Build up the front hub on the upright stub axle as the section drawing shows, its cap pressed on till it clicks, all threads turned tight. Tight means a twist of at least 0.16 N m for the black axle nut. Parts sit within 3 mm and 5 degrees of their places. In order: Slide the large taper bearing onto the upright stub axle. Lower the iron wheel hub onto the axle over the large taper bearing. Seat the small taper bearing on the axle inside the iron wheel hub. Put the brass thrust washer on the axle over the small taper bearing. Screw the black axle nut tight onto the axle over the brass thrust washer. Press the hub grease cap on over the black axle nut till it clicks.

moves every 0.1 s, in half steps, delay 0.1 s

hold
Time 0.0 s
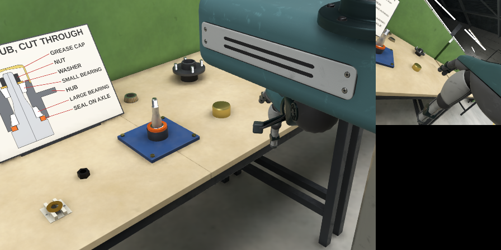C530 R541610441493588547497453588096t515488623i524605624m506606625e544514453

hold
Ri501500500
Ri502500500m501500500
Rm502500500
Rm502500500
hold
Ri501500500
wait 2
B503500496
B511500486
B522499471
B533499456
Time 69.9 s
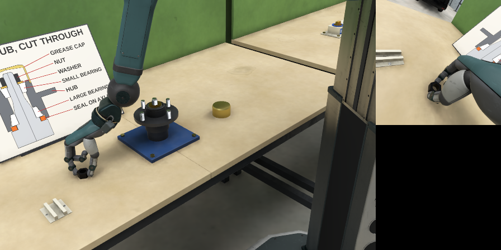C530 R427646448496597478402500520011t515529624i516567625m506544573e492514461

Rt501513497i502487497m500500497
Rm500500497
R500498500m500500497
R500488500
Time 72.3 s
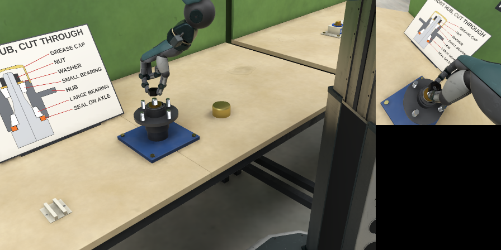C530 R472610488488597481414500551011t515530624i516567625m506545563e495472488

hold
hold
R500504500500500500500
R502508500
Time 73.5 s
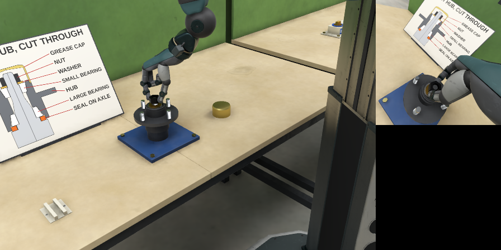C530 R472616488488597481414500551010t515530624i515567625m506545563e494478489

hold
hold
R502502502t500506499i500493499
R500504502500500498500t500500501i500500501
R500504502507490495500t500498500i500502500
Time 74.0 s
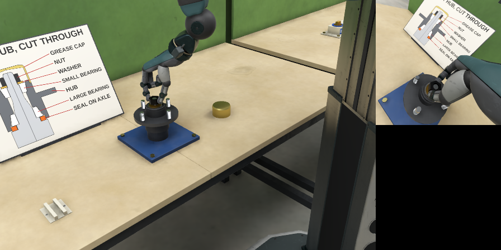C530 R472617488489598481414500551012t516530625i515568626m506545563e494479489

R504502502513482494500t500496500i501504500
R526498519515486494500
R542498535513492494500
R495498540513490494500
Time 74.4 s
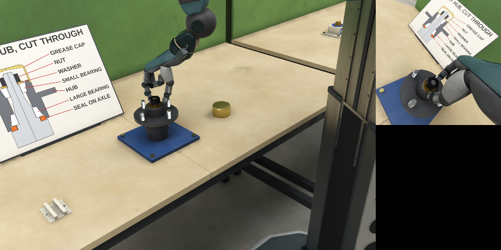C530 R476617491494599488410500544017t516526625i516573626m506545563e494478490

R436500527513482494500t500497500i500499500m500499503
R437500488513474495500i499498500m500499506
R474500448513468495500m500500507
R486500432508470497500m500500506
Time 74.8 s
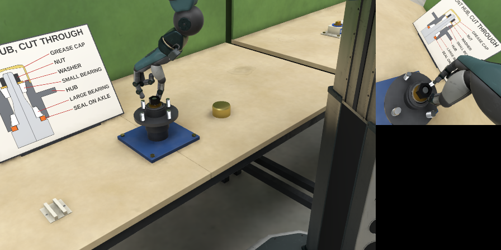C530 R469617491500600498404500527021t508521624i515571626m506544568e494476489

R480500433504476498500t508502500m500499503
R516500448502486500500t510508500m500500502
R564500470t506509499
R561500511500506502500t501502500m500500502
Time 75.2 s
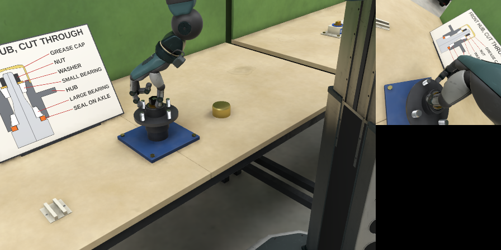C530 R473617481500600500401500516019t517523625i515571626m506543571e493476482

R524500547500516502500t498500500m500500502
R515500562498520500500m500500502
R524502565498520498500
R487502555i499489498
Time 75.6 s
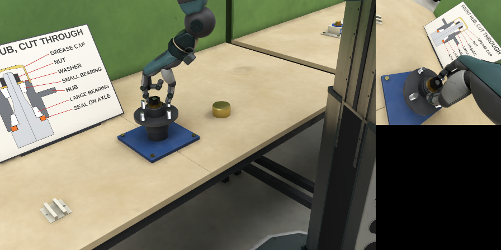C530 R476617489499600500403500525022t516523625i515579627m506543573e494477488

R438500533i500491498
R439498491502492500500i500498500
R475500455502486500500i500501500
R487500438500482500500
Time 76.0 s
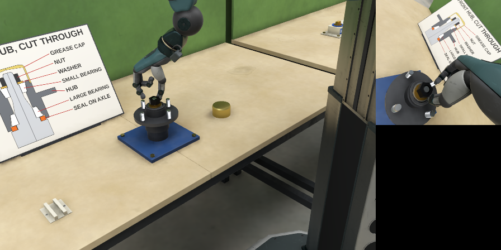C530 R468617493500600500403500525019t510522624i515570625m506543574e495476490

R481500437500484500500t508503500i500501500
R516500448500490500500t510508499
R562500469t506509499
R561500511500506500500t501503500
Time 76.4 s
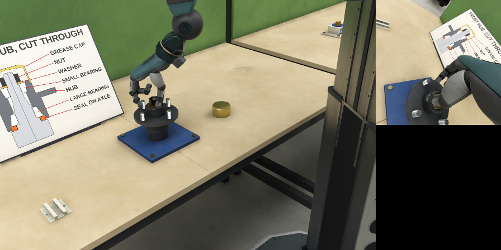C530 R473617481500600500401500516019t517523624i515571625m506543574e493476482

R526500548500514502500t498500500
R515502562500520500500
R522502565500520498500
R487502557i499489499
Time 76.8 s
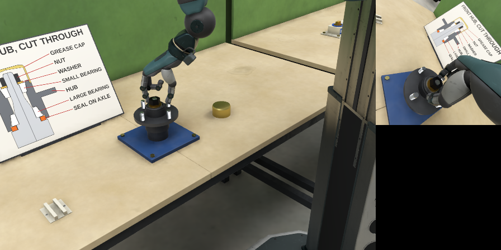C530 R477617491500600500404500527022t516523624i515577626m506543574e494477490

R439500535i500490499
R441498491500494500500i500498500
R474500452500486500500i500501500
R486500436500482500500
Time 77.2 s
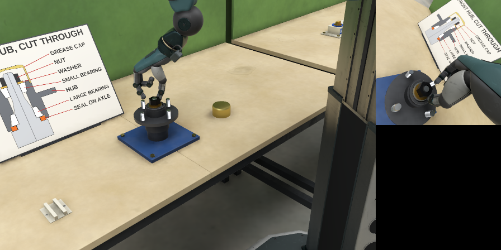C530 R469617493500600500403500526019t510522624i515569625m506543574e495476491

R481500437500484500500t508503501
R516500450500488502500t510508500
R564500470500496500500t506509500
R561500509500506500500t501503500
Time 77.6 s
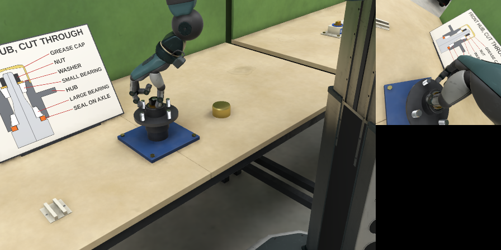C530 R470617481500600500401500516020t517522624i515571625m506543574e493476482

R526500548500514500500t498500500
R514502564500520500500
R522502567500520498500
R487502557i499489499
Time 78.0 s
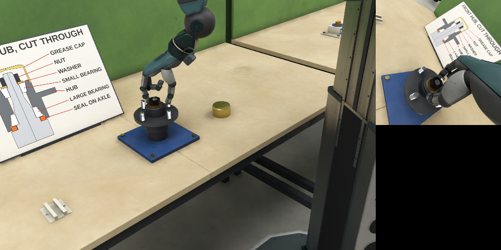C530 R476617489500600500403500525023t516523624i515579626m506543574e494477488

R438500533500504500500i500490499
R439498491500494500500i500498500
R476500453500486500500i500501500
R487500438500482500500
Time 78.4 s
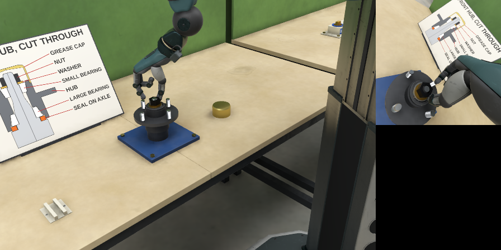C530 R468617493501600500403501526019t510522624i515569625m506543574e495477491

R481498437500484502500t508503500
R516500448500488502500t509508500
R562502469500496500500t505509499
R561500511500506500500t501503500
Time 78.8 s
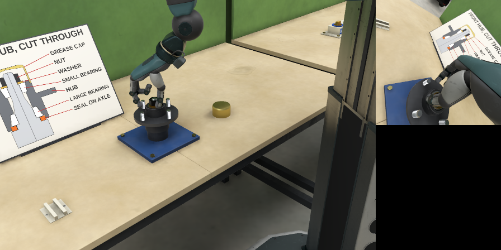C530 R470617481500600500401500516019t516522625i515570625m506543574e493477482

R526498550500516500500t499500500
R514500564500520500500t498499500
R522502567500520498500t498499500
R487502555i499489499
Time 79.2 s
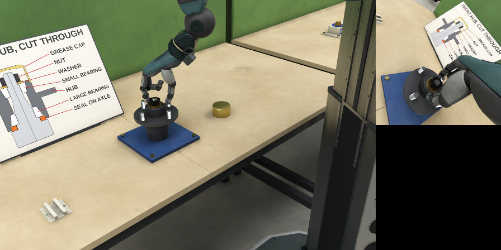C530 R477617491500600500404500527021t516523624i515577626m506543574e494477490

R440500533i500491499
R441500491500494500500i500498500
R476500453500486500500i500501500
R485500438500482500500
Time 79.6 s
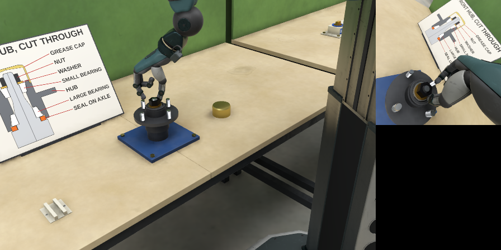C530 R469618493500600500403500526020t511521624i515569625m506543574e495477491

R479498437500482500500t507503500
R516500448500488502500t510508500
R562500467500496502500t509511499
R561500511500506500500t502503500
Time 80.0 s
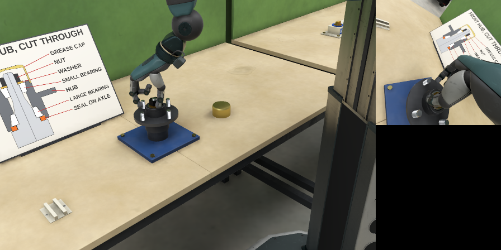C530 R470618481500600500401500516020t516522624i515571625m506543574e493477482

R526498550500514500500t499500500
R514500564500520500500t497499500
R522502567498520498500i498496500
R487502559498514498500i498490499
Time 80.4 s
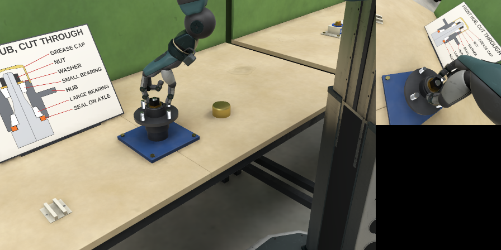C530 R477617491500600500404500527022t515523624i516578626m506543574e494477490

R443500537500504500500i499489499
R453500488502492500500i499498499
R500500450502486500500
R521500456500490500500i500502500
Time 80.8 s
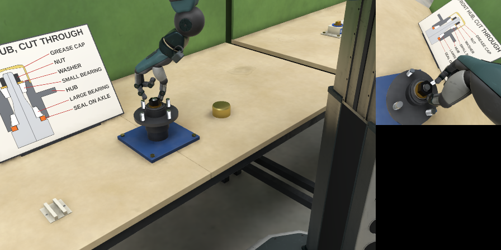C530 R470618492500600500403500525018t514523624i515569625m506543574e495477491

hold
hold
hold
hold
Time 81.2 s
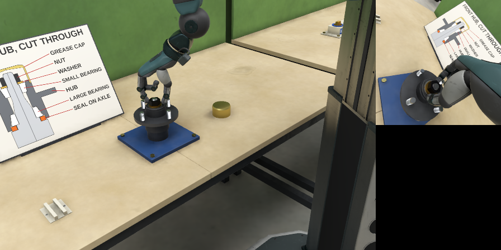C530 R472618488500600500403500522019t515523624i515571625m506543574e494477487

hold
R530498520500508500500
R546498540500514500500
R501500542
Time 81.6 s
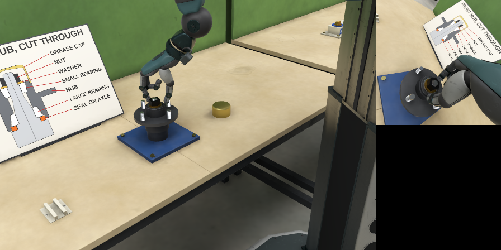C530 R477617492500600500404500527020t515523624i515573625m506543574e495477491

R440500529i500497500
R439500489500492500500
R476500451500486500500
R488500436500482500500
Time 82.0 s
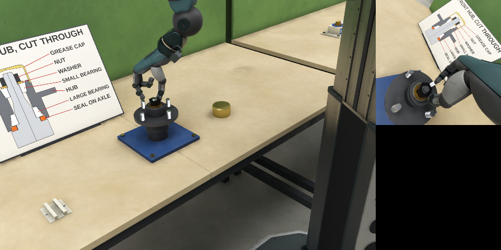C530 R468618493500600500403500525020t510522624i515571625m506543574e495477491

R481500437500484500500t508503501
R518500448500490502500t514507501
R562500467500496502500t512511500
R561500509500506500500t502503500
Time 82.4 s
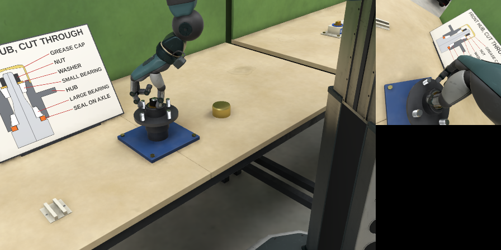C530 R473618481500600500401500516019t517523625i515571625m506543574e492477482

R524498549500514500500t498500500
R514500566500520500500
R522502569500520498500i498498499
R488502563498514498500i497491499
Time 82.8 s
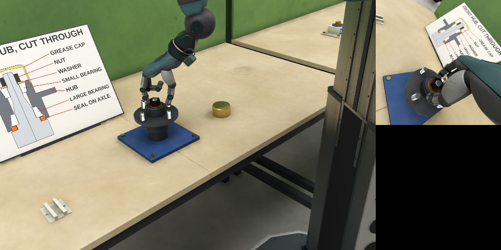C530 R476617488499600500403499524024t516523625i517581626m506543574e493477487

R441500539500504500500i499489499
R441498491502494500500i499497500
R476500451500486500500
R485500438500484500500i500501500
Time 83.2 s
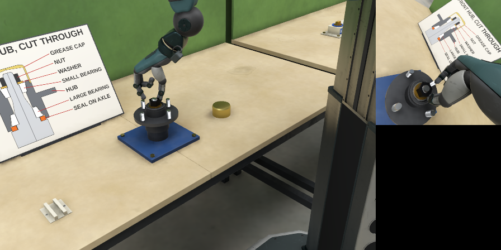C530 R469618492500600500403500525020t511521625i515570625m506543574e495477491

R479500437500484500500t507504500
R516500448500488500500t508508499
R562500469t505509499
R551500514500506500500t501502500
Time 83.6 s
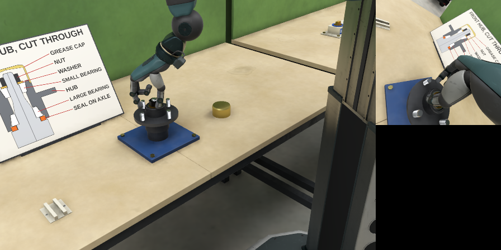C530 R473618481500600500401500516018t517523624i515570625m506543574e493477482

R502500551498516502500t499500500
R478500546492524503500t498499500
R491502525483530504500
R501500512479532508500
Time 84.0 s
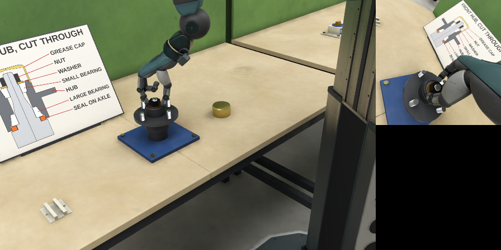C530 R472618487499600496404500527019t516523624i515571626m506543574e493477486

R503498506481530508500
R502500504487520505500
hold
hold
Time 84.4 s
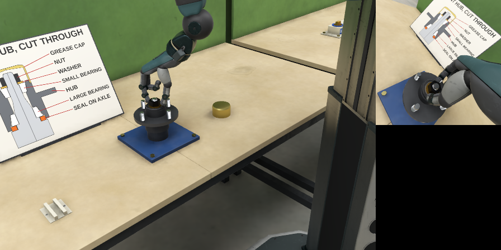C530 R472618488493599486410500544019t515523624i515571625m506543574e494478489

hold
R500498498508488497500t500505500i500495500
R498498498515476494500
R498500496517474494500i500494500
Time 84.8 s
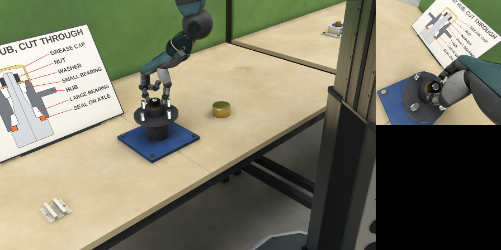C530 R472617488496599490407500537014t515527624i515569626m506543574e494478488

R498500496515476494500t499504500i500500499
R500500498510484497500t499504500
R500500498502496500500t500501500
R502500500492512503500t501512496i502484496m500500499
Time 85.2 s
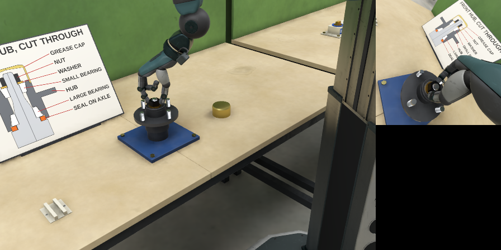C530 R472618488499600498403500526012t515529625i515569625m506543574e494477487

R502500502483524504500t503525490i505470490m500500497
R502500504481530508500t505535483i507462483
R503500504481532510500m500500497
R504500502480532512500t505534484m500500497
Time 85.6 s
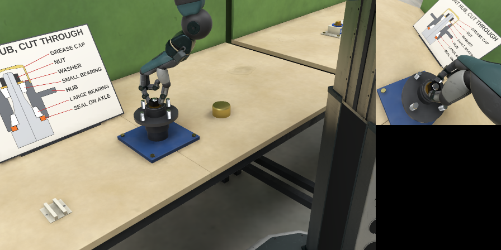C530 R472618488494599487409500542008t514531624i517566625m506543571e494478488

R503500504478532511500t507534484m500500497
R505500505478530511500t509534484m500500497
R507502505480530514500
R507502505480530518500t511534484m500500497
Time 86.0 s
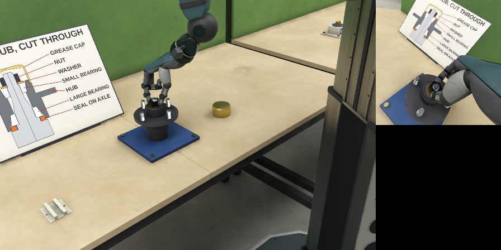C530 R472618488482595476420500560008t511531623i516566625m507544567e493481490

R507502505480530518500
R509502505479528520500i506464483m500500497
R509504505481528522500
R509504505481526524500
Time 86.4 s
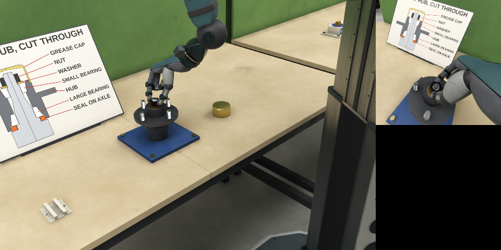C530 R472618488462586467435500576008t509532623i516567625m507544564e493488491

R509504507481526526500t514533485m500501499
R509506507481524526500
R509506507481522528500
R509506507482520530500t515532485m500501500
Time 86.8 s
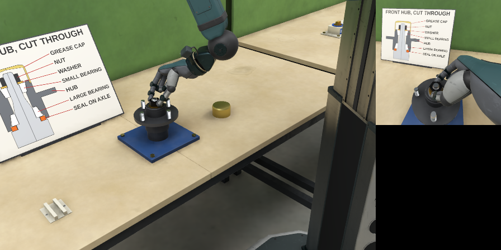C530 R473618488445575464445500584008t509533623i516567626m507544563e493495491

R509508507482518532500
R509508507482518532500
R509508507482516534500t516532485
R507508507484514534500
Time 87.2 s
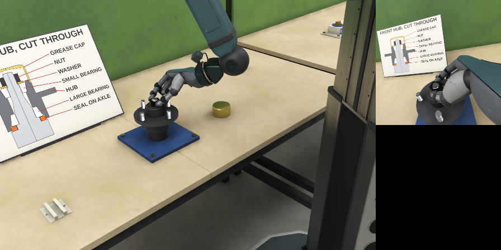C530 R473618488424554463456500590008t510533622i516569626m507545563e494511491

R507508507486512533500
R507506509491508523500
R505504511t516530486
hold
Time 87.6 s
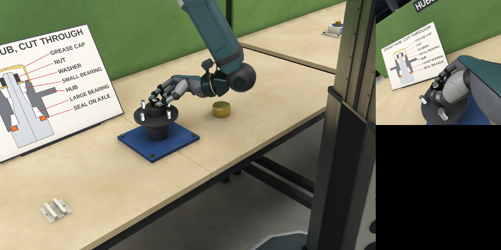C530 R473618487416539463459499591008t511534622i516570626m507545563e496520490

hold
R500500500500500500500t517529486
hold
hold
Rt495517491
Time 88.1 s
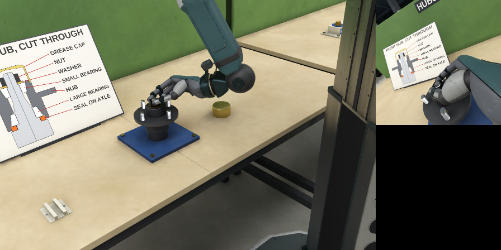C530 R472618487416539462459499591000t525546618i515567625m507545563e496519489

Rt492501501
Rt493497504
Rt494497503
R517500496t494495504i506471486
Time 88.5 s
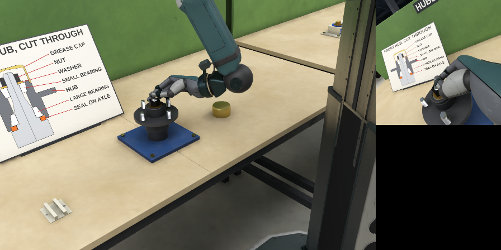C530 R471618488415538463460499591000t524561611i515562625m507545563e496519490

R518500500500502498500t492478510i502489496m500500502
R518502502t492457514i500517502m500499505
R518502500t492448513i499530501m500499510
R514500500t490446507i500533499
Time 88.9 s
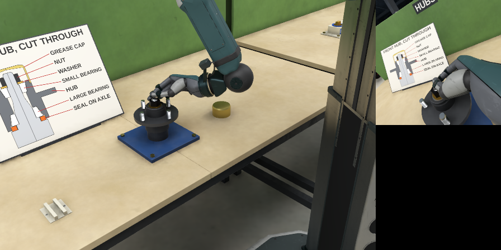C530 R473618488415539464460499592000t525542620i515570626m507544566e496519491

R502486502t491460498i500518499m500500506
R501474506502500498500t497485498i501505499
R511470509507500495500t501498500i500499500
R520474515511500489500t503505501
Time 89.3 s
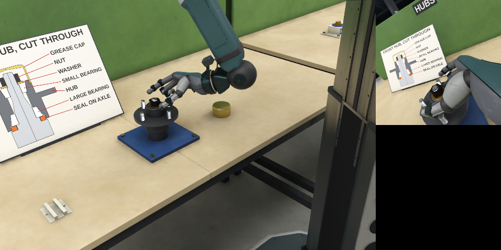C530 R474616489416540464461499592059t514495623i515595625m507544574e496517492

R530484520518500482500t500503500
R537496527523500477500t499502500
R539502529525498475500
R541504529523498473500
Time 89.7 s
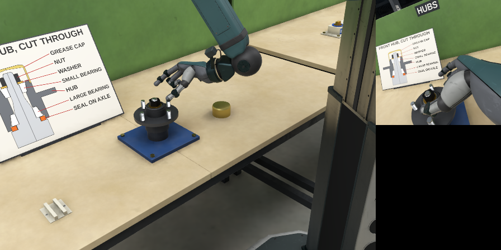C530 R481613494422556471460491591054t515500624i515594625m507544574e496510499

R541506529521498472500
R543510529522498470500
R543512531522496470500
R543514531520496470500
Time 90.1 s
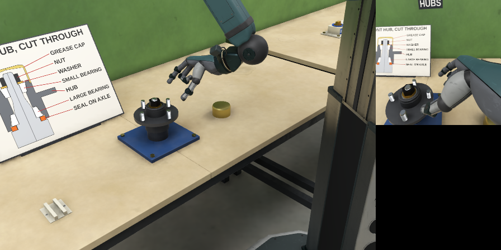C530 R489615499434572479457486589054t515500624i515594625m507544574e498506505

R543518531520494470500
R542520533518494470500
R542522533516494468500
R544524534514492467500
